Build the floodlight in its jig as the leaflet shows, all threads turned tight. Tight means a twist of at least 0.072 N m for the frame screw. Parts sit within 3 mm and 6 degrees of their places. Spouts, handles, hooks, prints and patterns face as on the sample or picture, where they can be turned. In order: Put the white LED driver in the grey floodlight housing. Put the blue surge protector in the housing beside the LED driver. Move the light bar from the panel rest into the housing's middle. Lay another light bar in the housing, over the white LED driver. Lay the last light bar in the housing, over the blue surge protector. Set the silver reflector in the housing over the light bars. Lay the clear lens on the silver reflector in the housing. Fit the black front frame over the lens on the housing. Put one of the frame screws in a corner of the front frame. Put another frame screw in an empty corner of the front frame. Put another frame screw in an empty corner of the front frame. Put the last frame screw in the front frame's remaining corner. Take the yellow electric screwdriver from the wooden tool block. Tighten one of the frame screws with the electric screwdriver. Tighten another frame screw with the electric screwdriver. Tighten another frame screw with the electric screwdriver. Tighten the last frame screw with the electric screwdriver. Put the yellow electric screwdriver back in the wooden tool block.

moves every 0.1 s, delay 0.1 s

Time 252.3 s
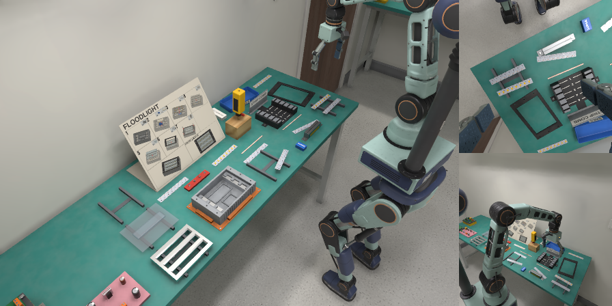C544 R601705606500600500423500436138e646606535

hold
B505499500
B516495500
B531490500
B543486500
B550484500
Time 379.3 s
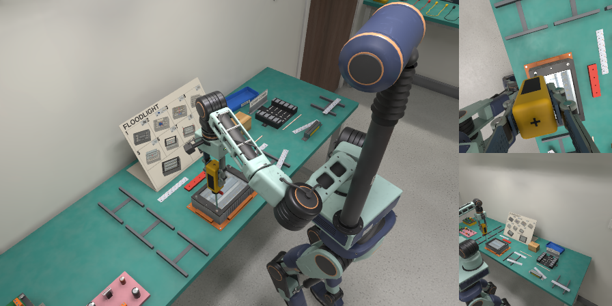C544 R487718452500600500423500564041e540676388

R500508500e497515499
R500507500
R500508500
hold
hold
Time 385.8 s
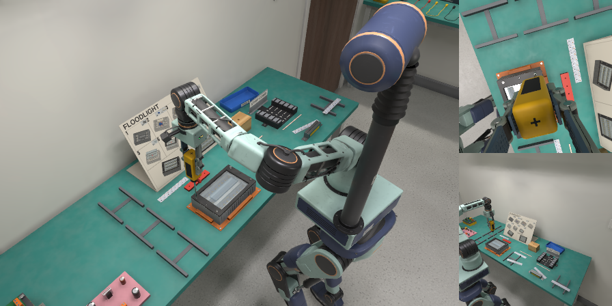C544 R467720468499600500423499563041e529660405

hold
R499509500
hold
hold
hold
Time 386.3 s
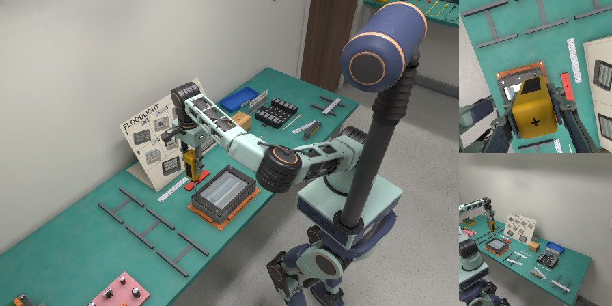C544 R467720468499600500423499563041e529660406

hold
hold
hold
hold
hold
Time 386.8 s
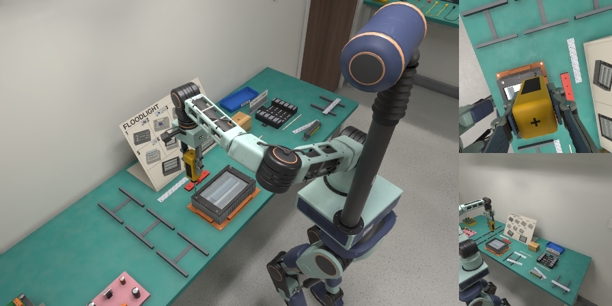C544 R467721468499600500423499563041e529660406

R499508499
hold
hold
hold
hold
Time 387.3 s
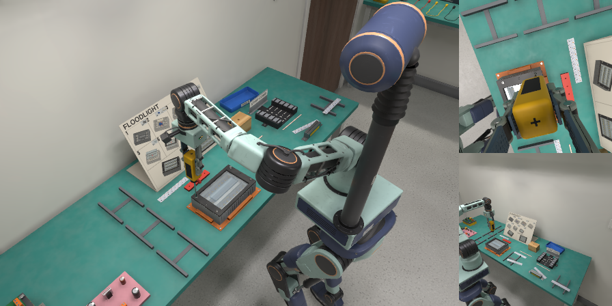C544 R467721468499600500423499563041e529661405

hold
hold
R500507499
hold
hold
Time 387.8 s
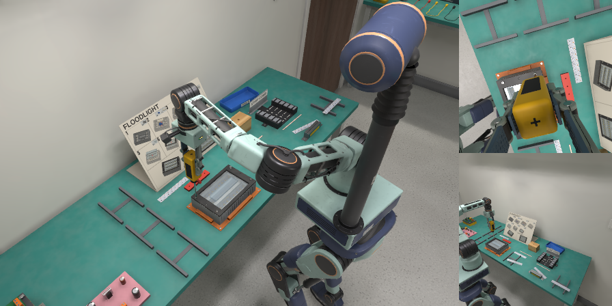C544 R467721468499600500423499563041e529661405

R499507500
hold
hold
hold
hold
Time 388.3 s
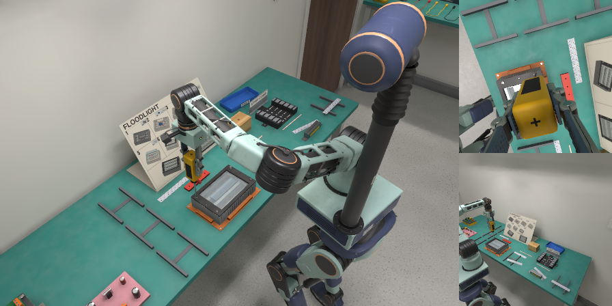C544 R467721468499600500422500563041e529661405

hold
hold
hold
hold
hold
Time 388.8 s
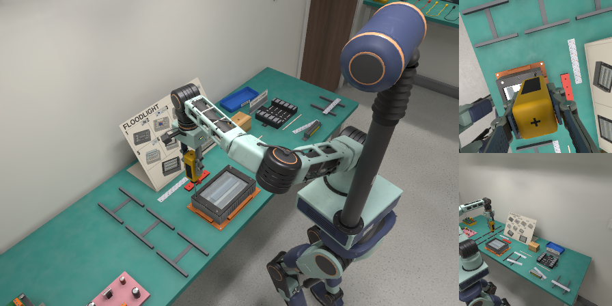C544 R467721468499600500421499562041e529661405

hold
R500501500
R500496500500501500500
R500495500500498500500
R500494500500495500500e499499501
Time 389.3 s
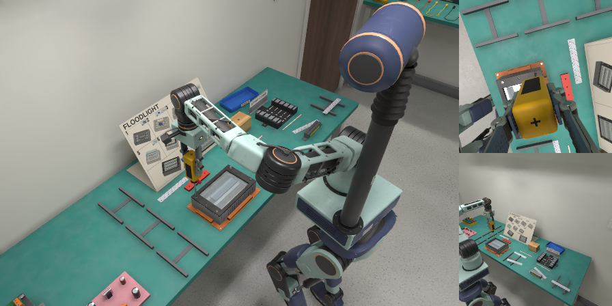C544 R467721468500600500422499562041e529660405

R500492500500495500500
R500494500
R500494500
R502494501
R507494506
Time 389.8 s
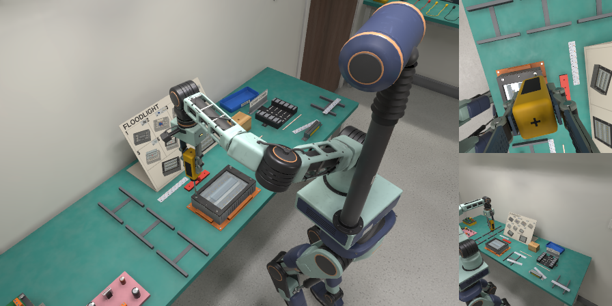C544 R467718468500600500418500557041e529659406

R513494513499501500500
R520495523499502500500e498496506
R526498531500502500500
R530500535500502500500
R532500536500502499500e495494512
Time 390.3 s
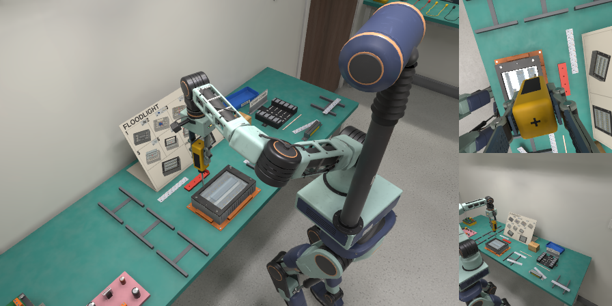C544 R477716479499600499420500559041e528655409

R532499538500502499500e493495515
R531498537500502500500e493493517
R530498536500502500500e493493518
R528500533501502500500
R521501526
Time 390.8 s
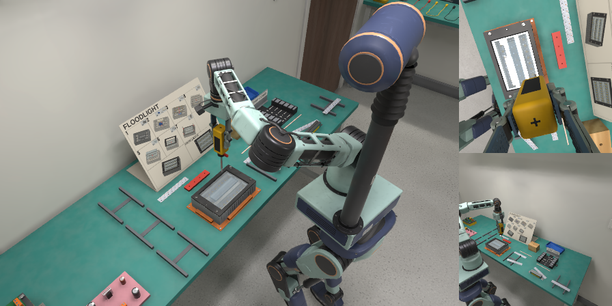C544 R494716500499600499422500563041e524652419

R515501518500501499500
R508500510
hold
hold
hold
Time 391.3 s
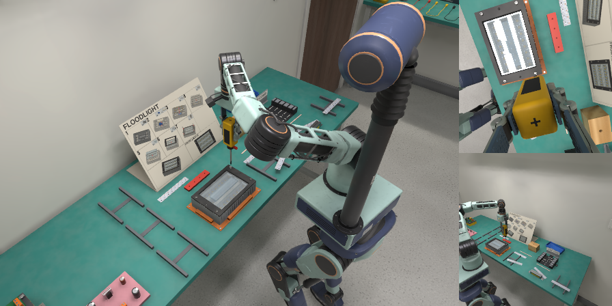C544 R499717507500600499423500563041e523651423

R500504499501500500500
R499508499
R499508499501500500500
R500507500
R500507499e498505498
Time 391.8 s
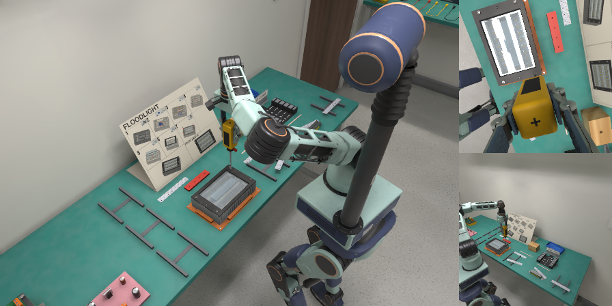C544 R499720507500600500423500563041e523652422

R500508500e497507498
R500509500
hold
R500510500
hold
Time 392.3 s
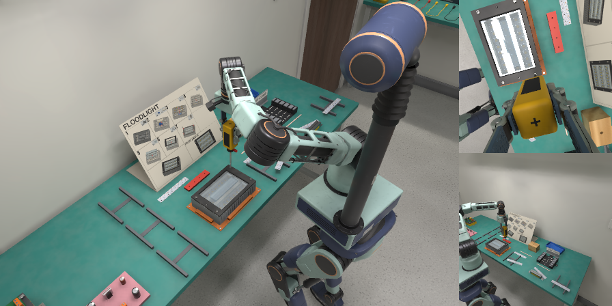C544 R499720506499600500423499563041e522653421

hold
hold
hold
hold
hold
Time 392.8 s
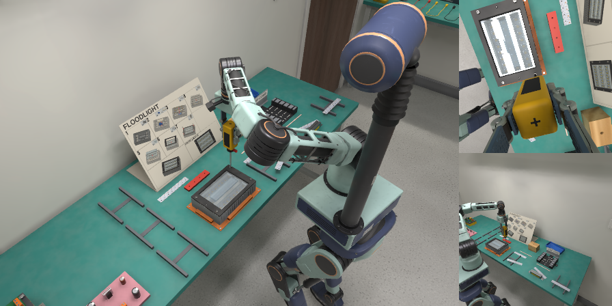C544 R499720506499600500423499563041e522653421

R499509500
hold
hold
R500509500
hold
